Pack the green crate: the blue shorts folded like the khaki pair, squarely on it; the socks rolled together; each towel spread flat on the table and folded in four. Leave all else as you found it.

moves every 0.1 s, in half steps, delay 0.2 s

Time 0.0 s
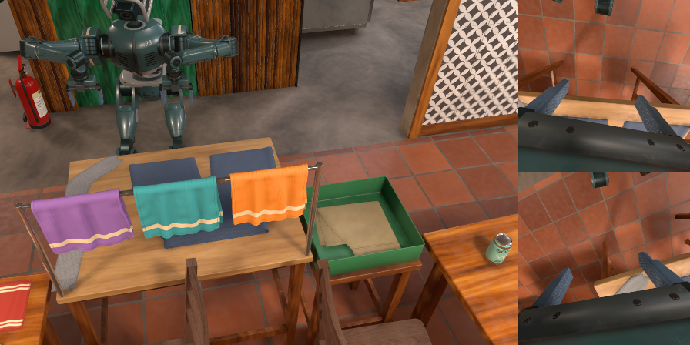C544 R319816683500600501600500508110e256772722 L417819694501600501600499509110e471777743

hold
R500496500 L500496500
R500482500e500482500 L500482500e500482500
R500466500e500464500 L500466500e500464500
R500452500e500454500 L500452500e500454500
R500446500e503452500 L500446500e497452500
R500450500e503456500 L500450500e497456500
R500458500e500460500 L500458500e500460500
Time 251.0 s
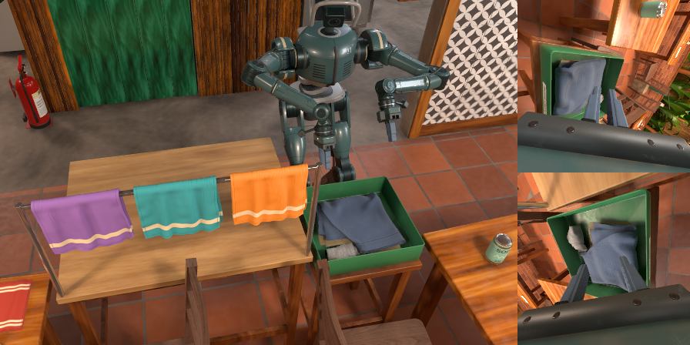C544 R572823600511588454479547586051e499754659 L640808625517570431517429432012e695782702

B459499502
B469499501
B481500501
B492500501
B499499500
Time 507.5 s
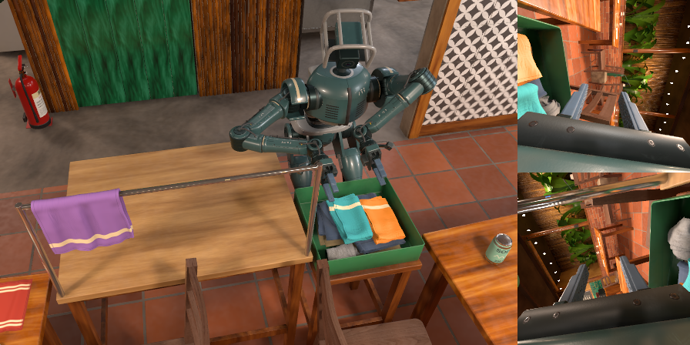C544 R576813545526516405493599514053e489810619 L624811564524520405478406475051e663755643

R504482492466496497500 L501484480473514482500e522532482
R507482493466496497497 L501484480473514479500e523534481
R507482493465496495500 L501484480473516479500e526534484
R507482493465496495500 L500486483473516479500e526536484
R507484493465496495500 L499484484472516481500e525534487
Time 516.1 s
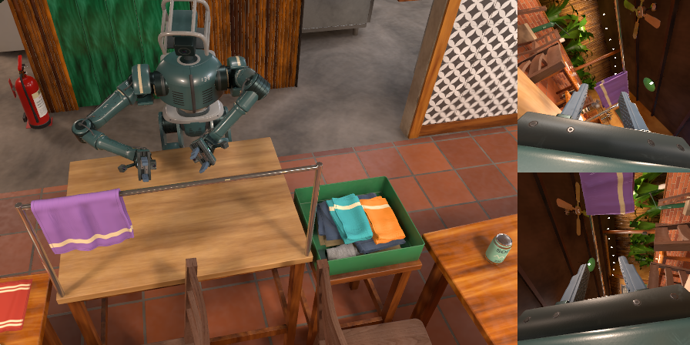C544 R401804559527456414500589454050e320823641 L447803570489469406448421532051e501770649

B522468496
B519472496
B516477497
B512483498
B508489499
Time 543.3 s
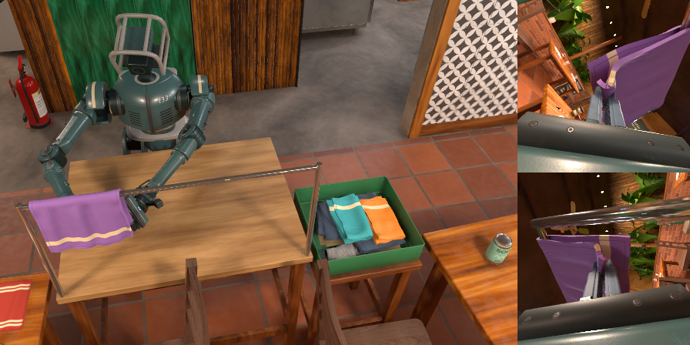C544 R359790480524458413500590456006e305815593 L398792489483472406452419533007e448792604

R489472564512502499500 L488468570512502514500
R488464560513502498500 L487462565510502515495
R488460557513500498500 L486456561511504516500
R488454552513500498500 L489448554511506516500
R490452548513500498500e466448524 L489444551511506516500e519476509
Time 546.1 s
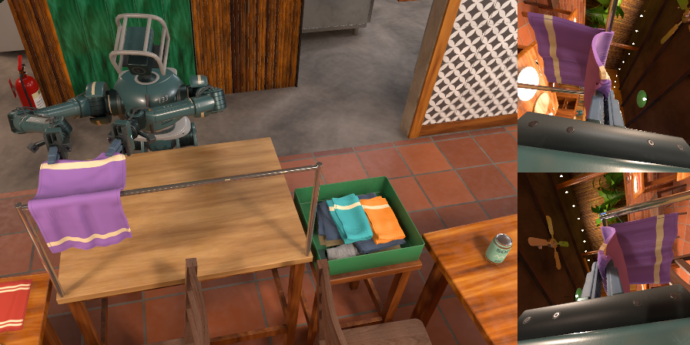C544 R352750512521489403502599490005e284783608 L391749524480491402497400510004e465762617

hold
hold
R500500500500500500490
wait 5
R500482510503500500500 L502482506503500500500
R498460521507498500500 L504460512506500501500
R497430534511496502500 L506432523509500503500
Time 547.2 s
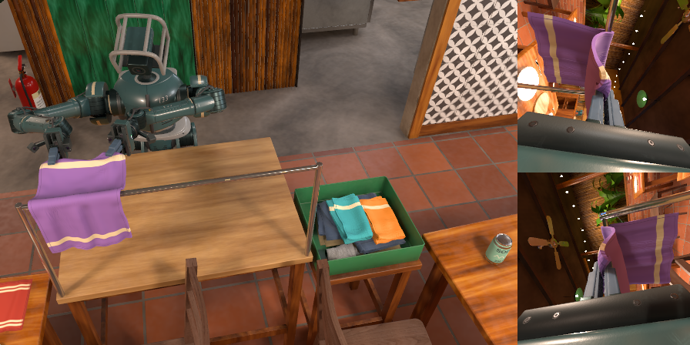C544 R352750512521490403502599490004e284782608 L391749524480491402497400509004e465761617

R499414540514496502500 L505418528512500504500
R501406543512496504500e513440518 L506408533512498504500e484448536
R501404543511496502500e517440517 L508406536511498502500e482450537
R503404542508496501500 L507404539508496501500e478456535
R504408541506496501500 L510408539507496503500e477464530
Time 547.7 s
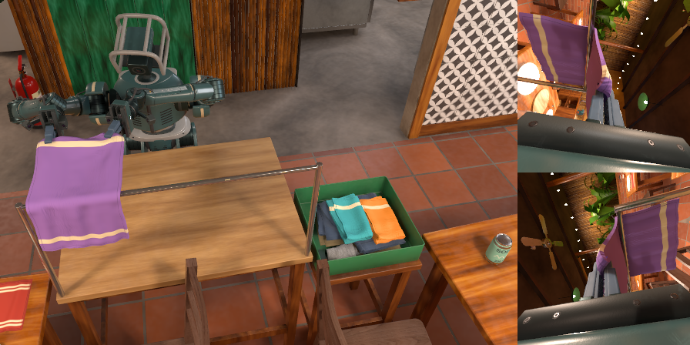C544 R351731521525499403500600499004e287769612 L392729530480499402500400501004e463750625

R506422533503496500500 L508424533504496502500
R504442524503498500500 L508444526503496500500
R504470512 L506470513
hold
hold
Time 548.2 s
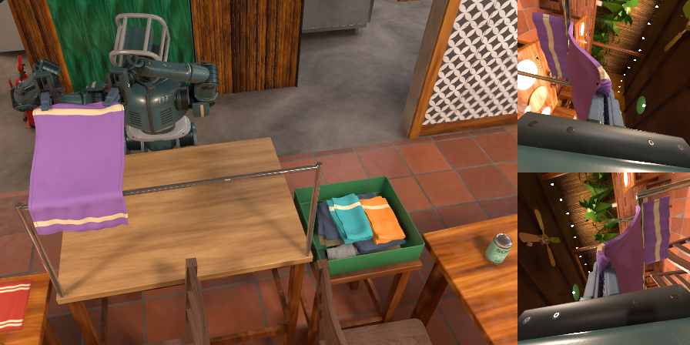C544 R353711530528503404499600503004e292760614 L394710539483503401501400497004e458744630

hold
L500500500
hold
B497501501
B486503503
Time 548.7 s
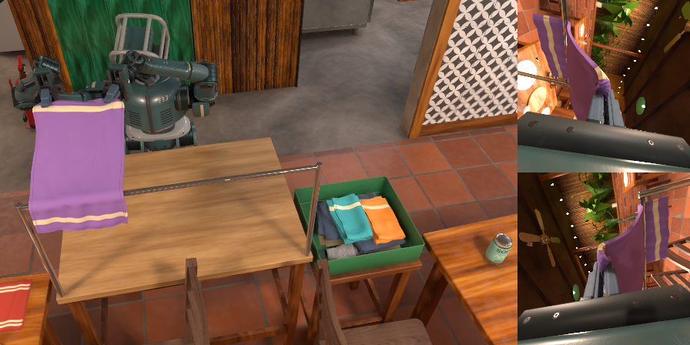C544 R353710530528503404499600503004e292760614 L394709539483503401501400497004e458744630

B471506507
B457509510
R499496508500500500500 B447511512
B442511513
R498500501 B441511514
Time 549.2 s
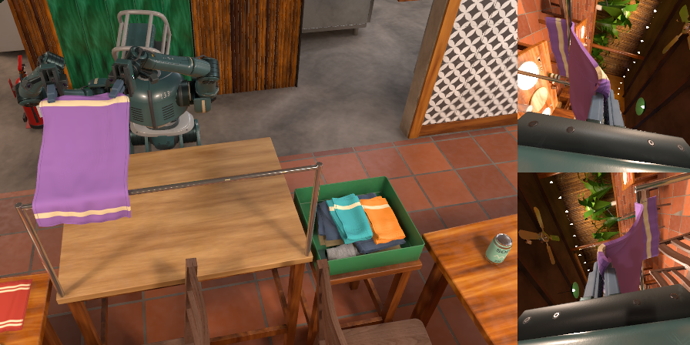C544 R357710542530503405499600503004e295760628 L398709552485503401501400497004e460744649

B445511513
B453510511
B465507508
B480504505
hold
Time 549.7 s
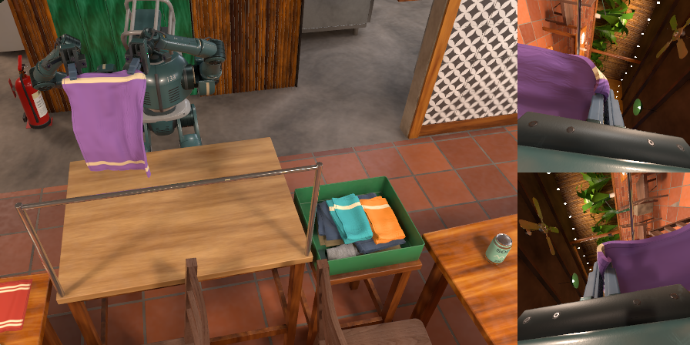C544 R364710570534503406499600503004e298760651 L405709582490503401501400497004e462744679

hold
hold
hold
hold
hold
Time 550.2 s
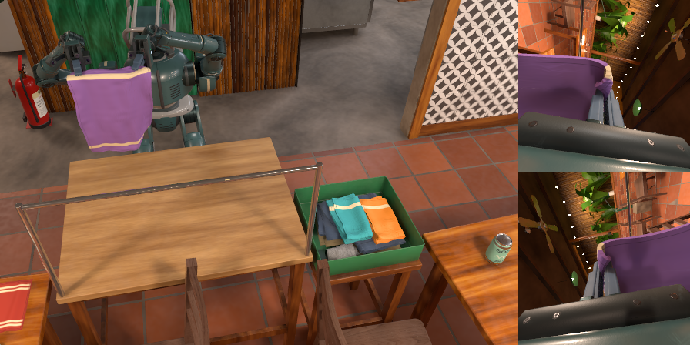C544 R365711572535504406499600503004e299760652 L406709585490503400501400497004e462744680

hold
R500500500 L500500500
hold
hold
hold
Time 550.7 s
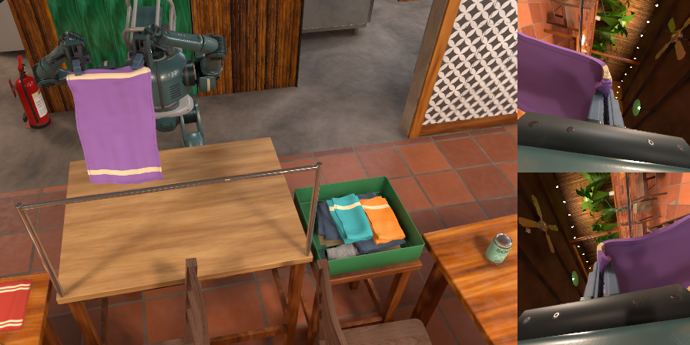C544 R365710573535503406499600503004e299760652 L406709585490503400501400497004e462744680

hold
hold
hold
hold
hold
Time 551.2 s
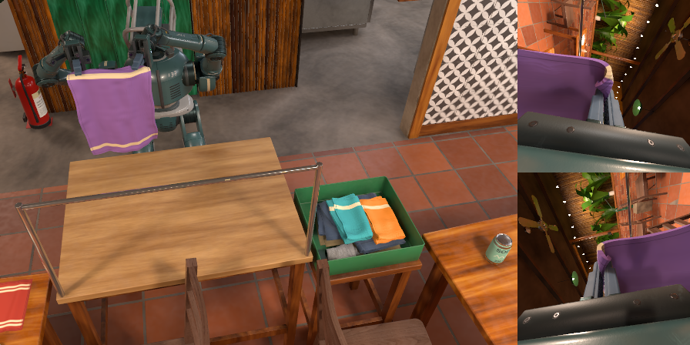C544 R365711573535503406499600503004e299760652 L406709585491503400501400497004e462744680

hold
hold
hold
hold
hold
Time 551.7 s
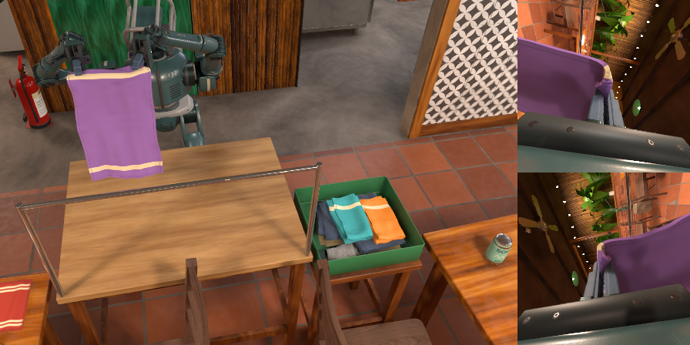C544 R365711573535503406499600503004e299760652 L406709585491503400501400497004e462744680

hold
hold
hold
hold
hold
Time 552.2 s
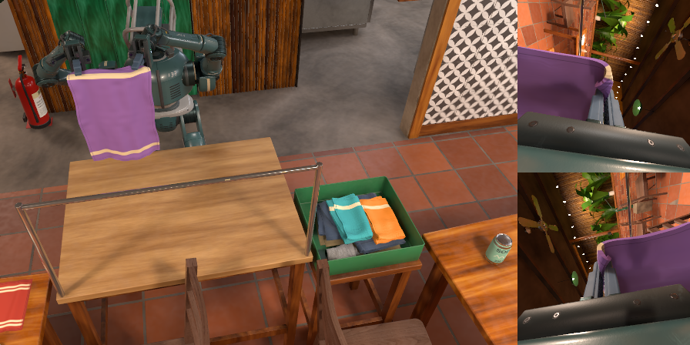C544 R365711573535503406499600503004e299760652 L406709585491503400501400497004e462744680

hold
hold
hold
hold
hold
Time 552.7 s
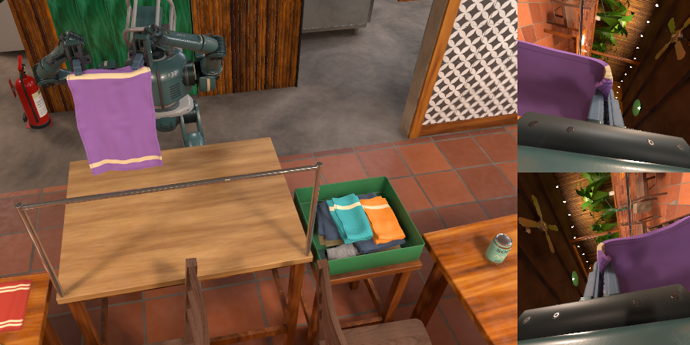C544 R365711573535503406499600503004e299760652 L406709585491503400501400497004e462744680

hold
hold
hold
hold
hold
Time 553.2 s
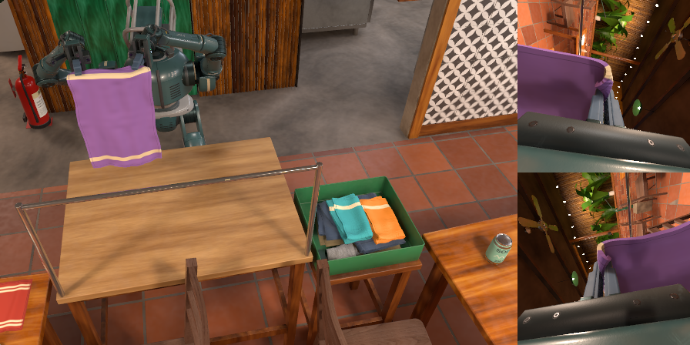C544 R365711573535503406499600503004e299760652 L406709585491503400501400497004e462744680

hold
hold
hold
hold
hold
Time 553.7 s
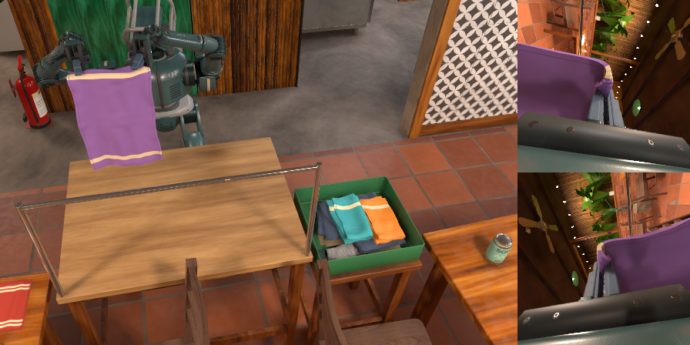C544 R365711573535503406499600503004e299760652 L406709585491503400501400497004e462744680

hold
hold
hold
hold
hold
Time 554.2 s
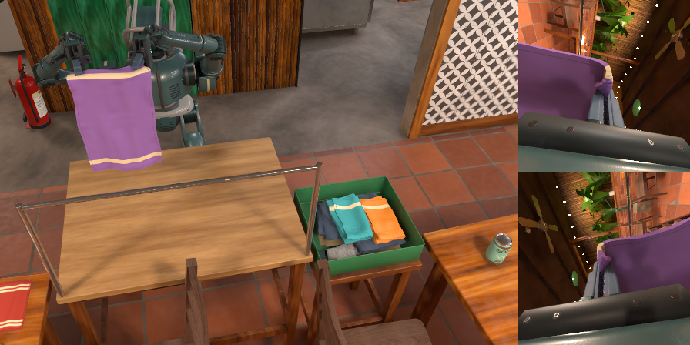C544 R365711573535503406499600503004e299760652 L406709585491503400501400497004e462744680

hold
hold
hold
hold
hold
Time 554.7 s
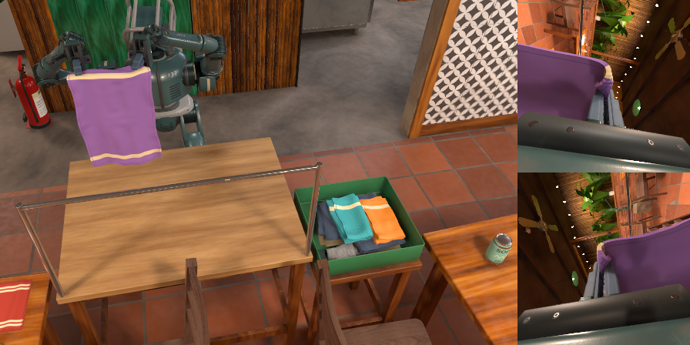C544 R365711573535503406499600503004e299760652 L406709585491503400501400497004e462744680

hold
hold
hold
hold
hold
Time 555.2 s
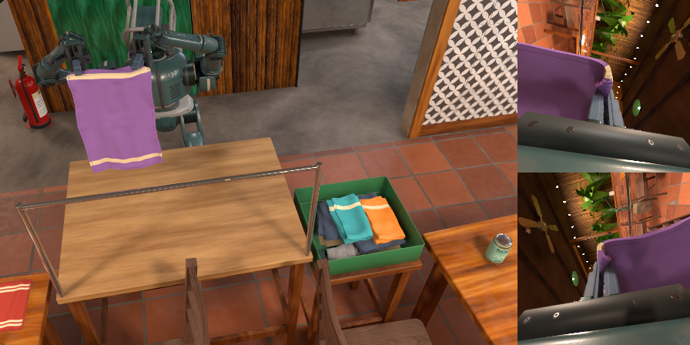C544 R365711573535503406499600503004e299760652 L406709585491503400501400497004e462744680

hold
hold
hold
hold
hold
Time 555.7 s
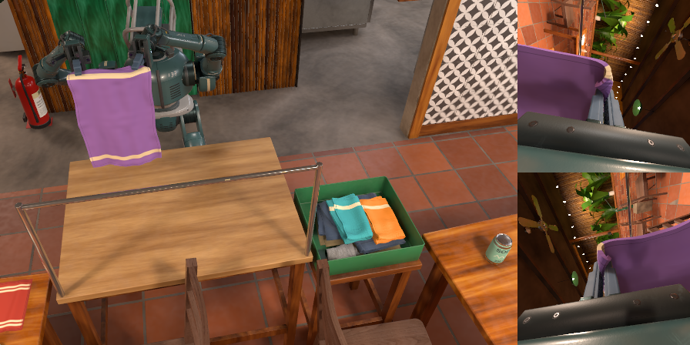C544 R365711573535503406499600503004e299760652 L406709585491503400501400497004e462744680

hold
hold
hold
hold
hold
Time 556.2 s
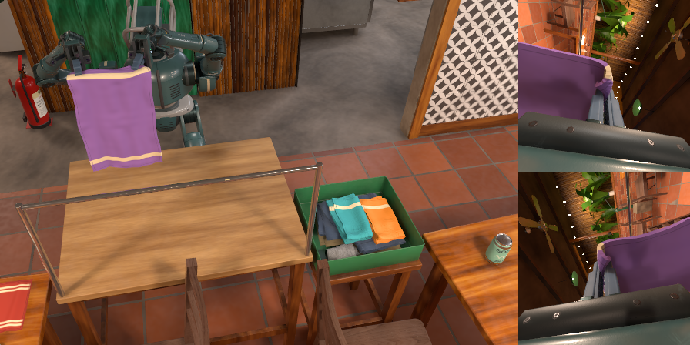C544 R365711573535503406499600503004e299760652 L406709585491503400501400497004e462744680

hold
hold
hold
hold
R502500499 L502500499
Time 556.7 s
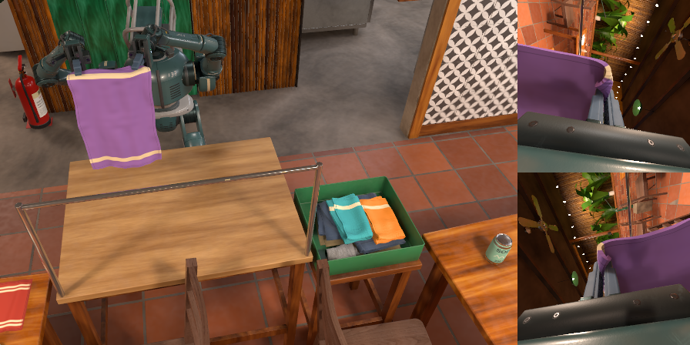C544 R365711573535503406499600503004e299760652 L406709585491503400501400497004e462744680

R510504490 L511506488
R521510478 L523512474
R535520463 L538520456
R544526455497502500500 L547526445
R549530451 L551530440499498498500
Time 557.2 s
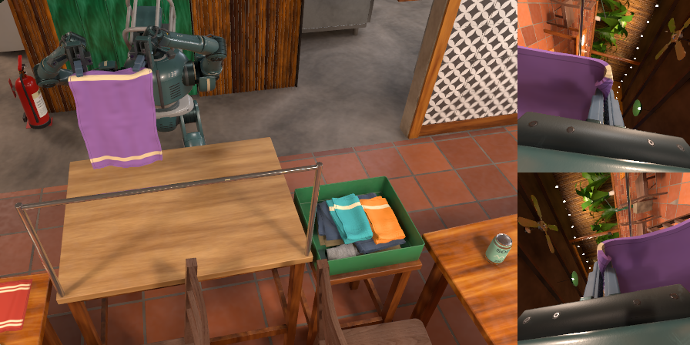C544 R368712570535504406499600504004e302760650 L409711581491503400501400497004e464746678

R551530450 L550532443
R549532451 L550534446
R550534453 L548536447e515524482
R550536453 L549536448498498501500e511524485
R550538453 L551536450e510524483
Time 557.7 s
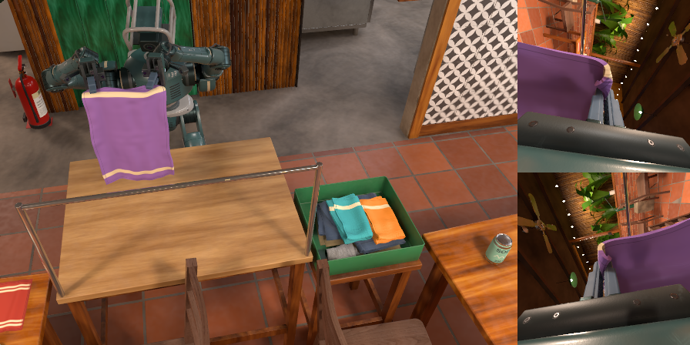C544 R381720557534502406500600502004e313762643 L422719567491502400500400498004e468753673

R551540455497500500500 L552542452500496500500
R551542455497498500500 L553542453500494500500
R551546455e546514482 L550546456499492498500
R550546456499498498500 L551548457499492498500
R551546457497498500500 L551550457498492501500
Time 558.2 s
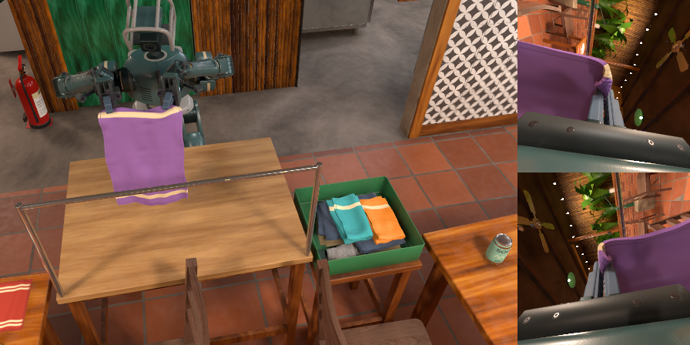C544 R394730545535501406500600501004e325765637 L435729554495501400500400499004e471760668

R549552458 L549550458498494501500
R545554459500496500500 L545554459500494500500
R540556460 L541556461500494500500
R539558461500498500500 L537560462
R535560463500498500500 L535560463500496500500
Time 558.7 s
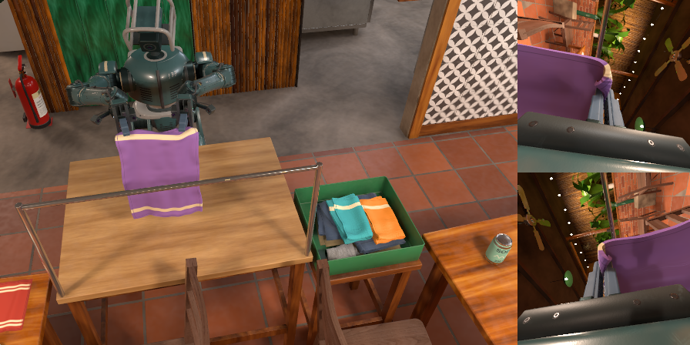C544 R407744534537500407500600500004e338772633 L448742543501500400500400500004e472769664

R528550471 L528552471500496500500
R520536479 L518536480
R510518490 L510520490500498500500
hold
L500500500
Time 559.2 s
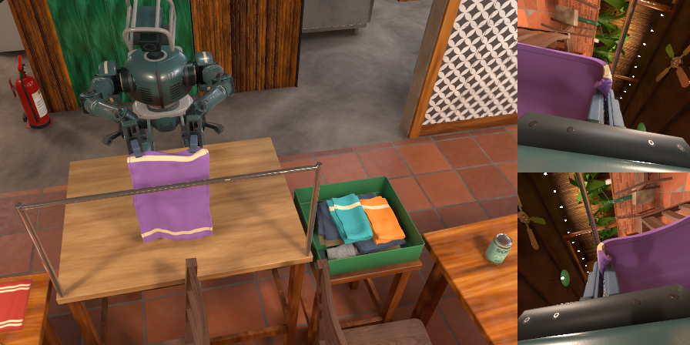C544 R415756526538500407500600500004e347778632 L455755535504500400500400500004e470776660

hold
hold
hold
hold
hold
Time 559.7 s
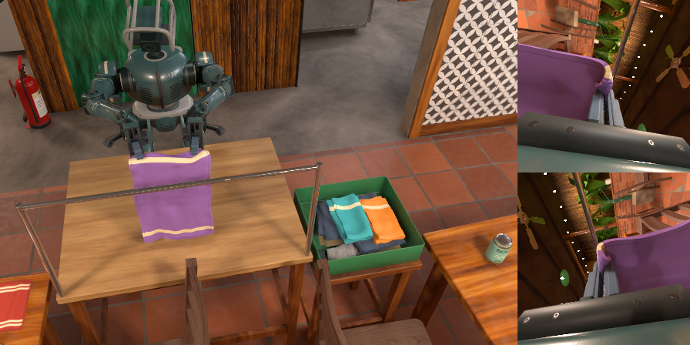C544 R415756526538500407500600500004e347778632 L455755535504500400500400500004e470776660

hold
hold
hold
hold
hold
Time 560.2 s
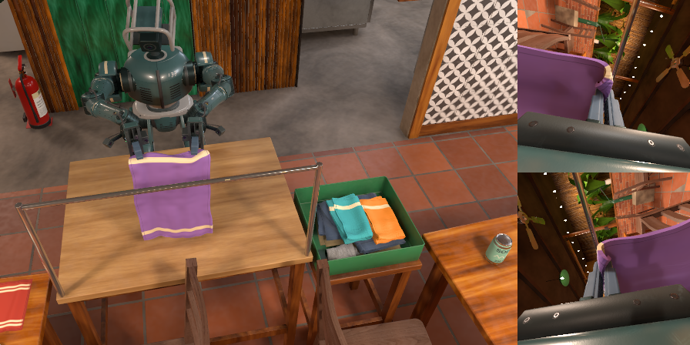C544 R415756526538500407500600500004e347778632 L455755535504500400500400500004e470776660

hold
hold
hold
hold
hold
